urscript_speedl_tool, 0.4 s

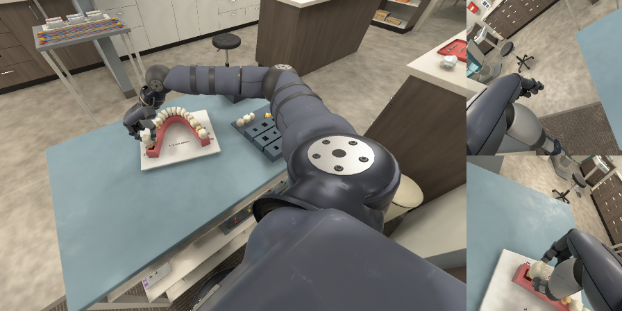R -293 463 438, 0 100 0, -100 0 -9, 13, tips 15 26 124, 15 63 126, 7 45 63, -10 42 56, -22 42 51. L -470 255 -9, 0 100 0, 78 0 -62, 96, tips 15 12 123, 21 -106 124, 4 -106 125, -13 -107 122, -28 -104 102. Base. Head -52 52. Camera 566, 0 79 62, 100 0 0

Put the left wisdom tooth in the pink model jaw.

speedl(in_tool([-0.005, 0.002, 0.006, 0.00, 0.00, 0.00]), a=5) # right
rq_move(255) # right
set_thumb([-0.001, 0.007, -0.003]) # right
set_index([0.002, -0.009, -0.003]) # right
set_middle([0.000, 0.000, 0.000]) # right
set_ring([0.001, 0.004, -0.002]) # right
set_little([0.000, 0.000, 0.000]) # right
speedl(in_tool([0.000, 0.000, 0.000, 0.00, 0.00, 0.00]), a=5) # left
rq_move(0) # left
set_thumb([0.000, 0.000, 0.000]) # left
set_index([0.000, 0.000, 0.000]) # left
set_middle([0.000, 0.000, 0.000]) # left
set_ring([0.000, 0.000, 0.000]) # left
set_little([0.000, 0.000, 0.000]) # left
set_base([0.000, 0.000, 0.000])
set_head([0.00, 0.00])
